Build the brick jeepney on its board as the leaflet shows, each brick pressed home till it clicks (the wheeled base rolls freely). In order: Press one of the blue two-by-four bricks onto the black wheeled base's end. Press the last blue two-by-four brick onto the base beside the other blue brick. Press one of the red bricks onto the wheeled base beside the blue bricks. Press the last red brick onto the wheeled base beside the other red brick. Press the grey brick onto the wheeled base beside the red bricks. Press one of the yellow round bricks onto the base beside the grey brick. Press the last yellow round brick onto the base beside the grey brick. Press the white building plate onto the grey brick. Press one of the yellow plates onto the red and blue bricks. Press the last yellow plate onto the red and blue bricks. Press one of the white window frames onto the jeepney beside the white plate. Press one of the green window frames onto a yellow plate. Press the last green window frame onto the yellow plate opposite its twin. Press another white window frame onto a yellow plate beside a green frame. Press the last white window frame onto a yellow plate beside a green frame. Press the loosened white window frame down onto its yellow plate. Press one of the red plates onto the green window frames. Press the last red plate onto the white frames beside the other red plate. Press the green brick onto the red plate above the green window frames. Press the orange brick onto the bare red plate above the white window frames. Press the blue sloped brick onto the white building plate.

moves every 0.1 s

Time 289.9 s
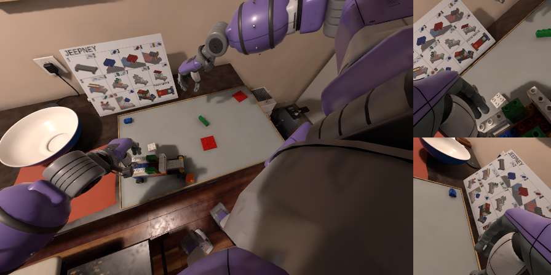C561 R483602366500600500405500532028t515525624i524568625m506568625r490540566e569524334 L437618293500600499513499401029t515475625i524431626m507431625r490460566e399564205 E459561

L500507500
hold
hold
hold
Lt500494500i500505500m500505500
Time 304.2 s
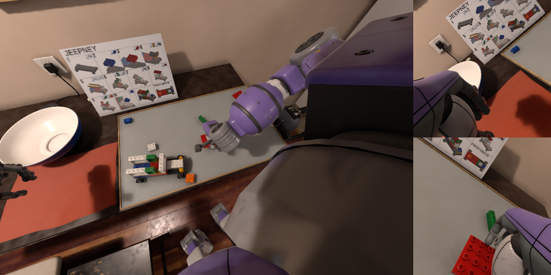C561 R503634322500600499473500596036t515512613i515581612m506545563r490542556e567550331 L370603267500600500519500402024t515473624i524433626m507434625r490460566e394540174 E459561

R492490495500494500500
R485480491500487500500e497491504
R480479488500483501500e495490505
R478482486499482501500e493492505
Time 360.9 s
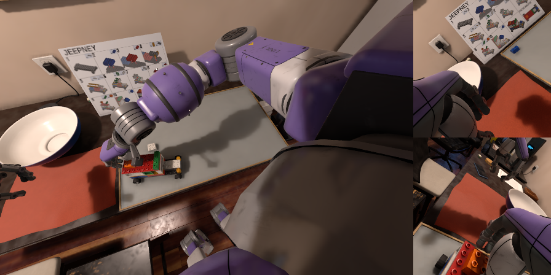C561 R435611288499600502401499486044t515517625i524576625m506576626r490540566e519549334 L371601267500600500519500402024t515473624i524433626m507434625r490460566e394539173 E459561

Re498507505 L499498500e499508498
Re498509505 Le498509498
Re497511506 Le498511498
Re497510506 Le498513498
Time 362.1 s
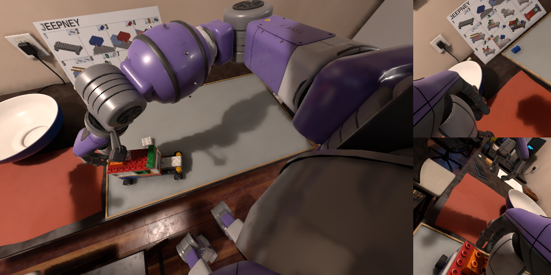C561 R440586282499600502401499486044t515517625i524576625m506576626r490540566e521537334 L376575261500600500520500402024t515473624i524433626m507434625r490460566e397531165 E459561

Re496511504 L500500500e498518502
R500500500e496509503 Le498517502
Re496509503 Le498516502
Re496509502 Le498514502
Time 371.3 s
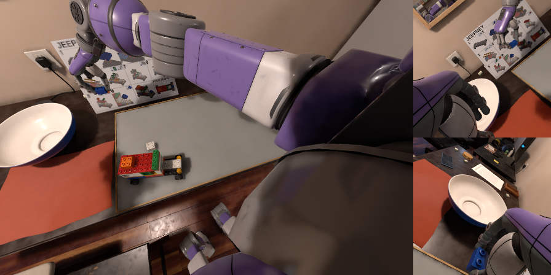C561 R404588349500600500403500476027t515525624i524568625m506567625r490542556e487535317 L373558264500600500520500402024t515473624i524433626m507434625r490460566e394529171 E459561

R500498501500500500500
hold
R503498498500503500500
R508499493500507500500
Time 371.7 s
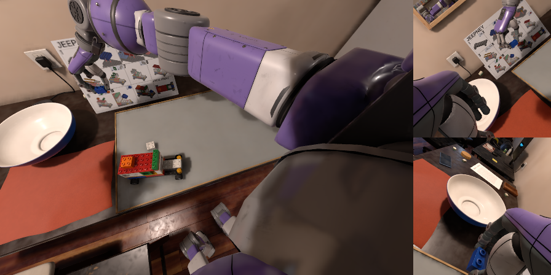C561 R405587349500600500402500479027t515525624i524568625m506567625r490542556e489536319 L373558264500600500520500402024t515473624i524433626m507434625r490460566e394529172 E459561

R513500490500508500500
R514500488499508500500
R516498485499511500500
R522499480499516500500
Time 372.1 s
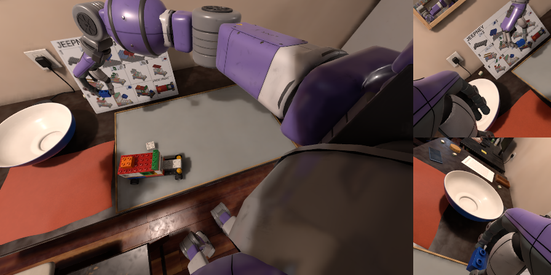C561 R411587343500600500400500494027t515525624i524568625m506567625r490542556e505538330 L373558264500600500520500402024t515473624i524433626m507434625r490460566e394529172 E459561

R526499477499518501500e541492519 L500500500
R527498476499518501500
R526498475499518500500
R526499475499519500500
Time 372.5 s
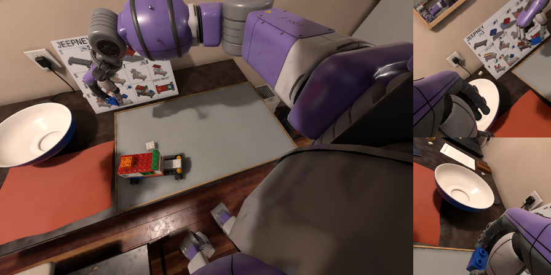C561 R422587333499600500402499521027t515525624i524568625m506567625r490542556e520535336 L373558264500600500520500402024t515473624i524433626m507434625r490460566e394529171 E459561

R525499476499519500500
R526499476499519500500
R526499477499519500500
R526499477499519500500
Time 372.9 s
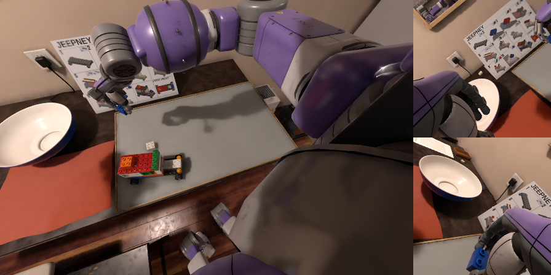C561 R434586323498600500412498548027t515525624i524568625m506567625r490542556e527536337 L373558264500600500520500402024t515473624i524433626m507434625r490460566e394529171 E459561

R526499476499519499500e504500501
R526500477499519499500
R526501477499518499500
R526502476500518499500
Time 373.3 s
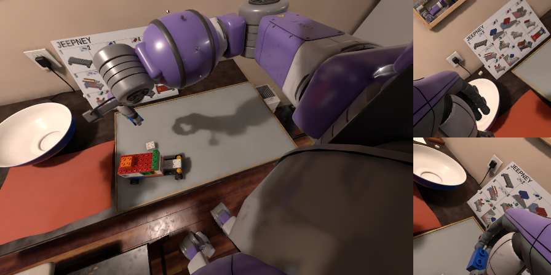C561 R445586314497600499429499570027t515525624i524568625m506567625r490542556e529537337 L373558264500600500520500402024t515473624i524433626m507434625r490460566e394529172 E459561

R525502476500518499500
R526504476500519499500e487507497
R527507476499519499500e484507495
R526509476499519499500e481503495
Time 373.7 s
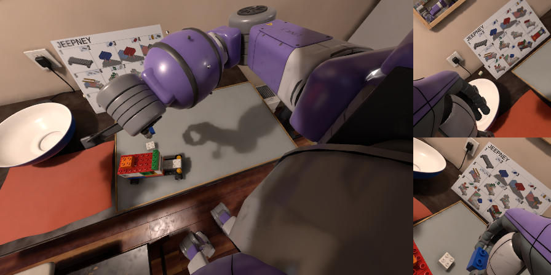C561 R456588304497600500450499587027t515525624i524568625m506567625r490542556e524540336 L373558264500600500520500402024t515473624i524433626m507434625r490460566e394529172 E459561

R526513476500519499500e477500495
R526517476500519499500e474500493
R525525477500518498500e473505491
R524533478500517498500e471504489
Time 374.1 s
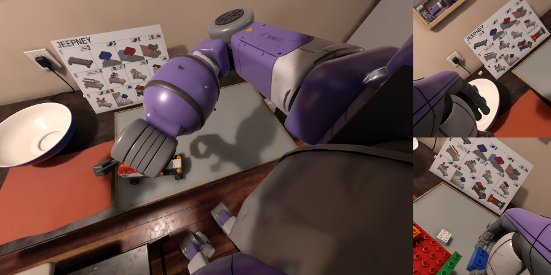C561 R467597294497600500475499597027t515525624i524568625m506567625r490542556e515541333 L373557264500600500520500402024t515473624i524433626m507434625r490460566e394529172 E459561

R518535483500513499500e474502489
R511533490500509499500e479499491
R507529494499505499500e487502493
R503523498e496507496
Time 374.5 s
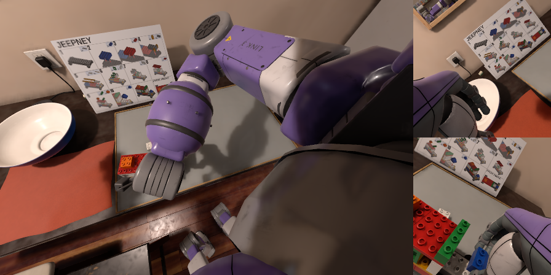C561 R472610290497600500487499599027t515525624i524568625m506567625r490542556e506543329 L373558264500600500520500402024t515473624i524433626m507434625r490460566e394529172 E459561

R501514499500501500500e499507498
hold
hold
hold
hold
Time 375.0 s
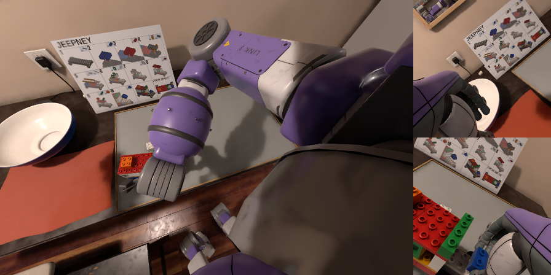C561 R472613290497600501487499599027t515525624i524568625m506567625r490542556e506544329 L373558264500600500520500402024t515473624i524433626m507434625r490460566e394529172 E459561

R500502500
R500504500500499499500
R500504500
R499503500
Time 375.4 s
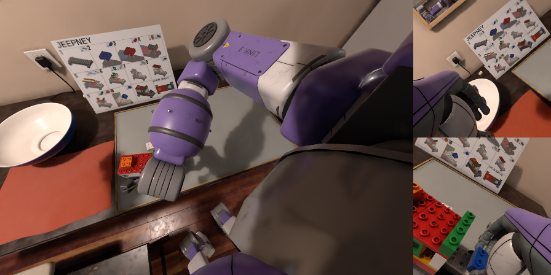C561 R472614290498600501486499599027t515525624i524568625m506567625r490542556e506545328 L373558264500600500520500402024t515473624i524433626m507434625r490460566e394529172 E459561

hold
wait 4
R501499499
R501499499500501500500
R500500500
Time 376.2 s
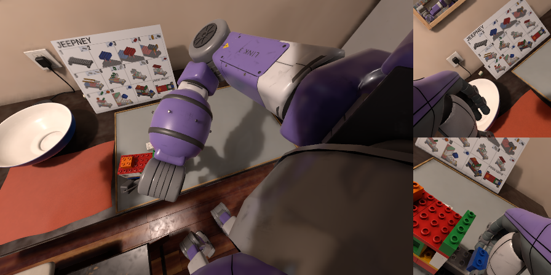C561 R472614289498600501487499599027t515525624i524568625m506567625r490542556e505545328 L373558264500600500520500402024t515473624i524433626m507434625r490460566e394529172 E459561

R500501500
R500501500
R500501500
hold
hold
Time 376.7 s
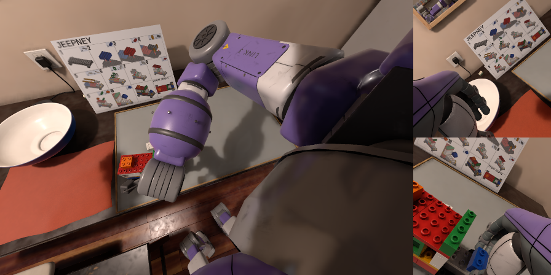C561 R472615289498600501487499599027t515525624i524568625m506567625r490542556e505546328 L373558264500600500520500402024t515473624i524433626m507434625r490460566e394529172 E459561

hold
R500501500t502521494i499490497m500490496r500501500
R500502500t502525493i499488497m500488496
R500502501t502525492
hold
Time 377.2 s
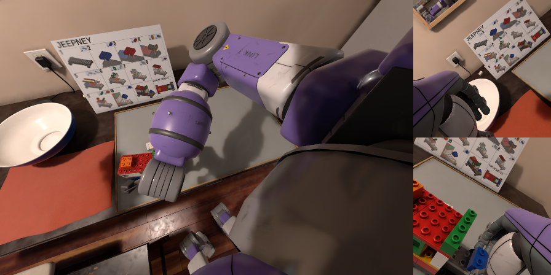C561 R472615290498600501487499599026t515526624i524567625m507567625r490543556e506546328 L373558264500600500520500402024t515473624i524433626m507434625r490460566e394529171 E459561

R500501499m499487495
R500501498
R500501500
R500500502
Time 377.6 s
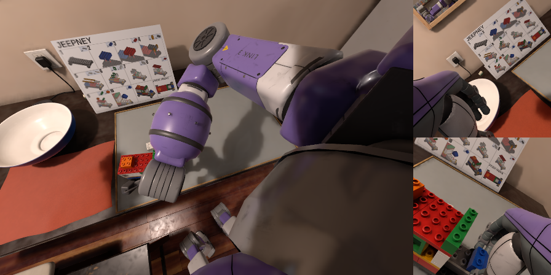C561 R472616289498600501487499599026t515526624i524567625m507567625r490543556e505546328 L373558264500600500520500402024t515473624i524433626m507434625r490460566e394529172 E459561

R500501501
R500502499
R500504499
R500507499
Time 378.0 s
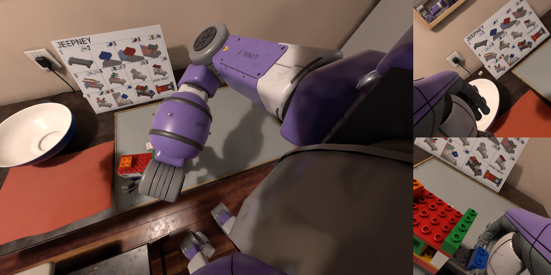C561 R472616290498600501487499599026t515527624i524567625m507567625r490543556e505547328 L373558264500600500520500402024t515473624i524433626m507434625r490460566e394529172 E459561

R501509499
R501511499
hold
hold
